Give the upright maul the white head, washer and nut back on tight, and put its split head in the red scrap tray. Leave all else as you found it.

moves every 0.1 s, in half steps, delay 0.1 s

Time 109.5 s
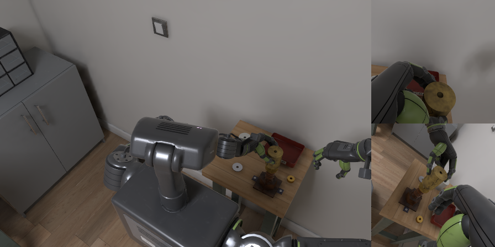C548 R603717390500600500423500564052t515513624i524580625m506581625r490540566l478539560e607670304 L566728419571567478471500404047t514485624i523423625m506423625r490460560l479460554e463720445

L498428501e519460509
L502434506502498499500e521462507
L509444516502496499500r499499499l500499499e516468506
L522466539499490498500e516478499
L536488560499486498500e514486498
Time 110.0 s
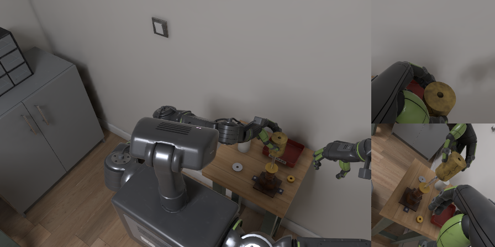C548 R603717390500600500423500564052t515513624i524580625m506581625r490540566l478539560e607670304 L567711420572567479472500404047t515485624i523423625m506423625r490459557l479459552e469709448

L546508574500482500500r500499499l500499499
L549522577500482500500
L545542570499486498500
L539562562499490498500e511526486
L530580552501494498500e503530489
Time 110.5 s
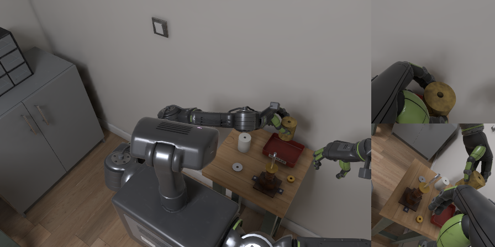C548 R603717390500600500423500564052t515513624i524580625m506581625r490540566l478539560e607670304 L580715440574566489486499401047t515485624i523423625m506423625r490458556l478458551e473709445

L525592543e500538485
L522596541e503540482
L524598541e508538479
L524594539e514534477
L520584534e516528477
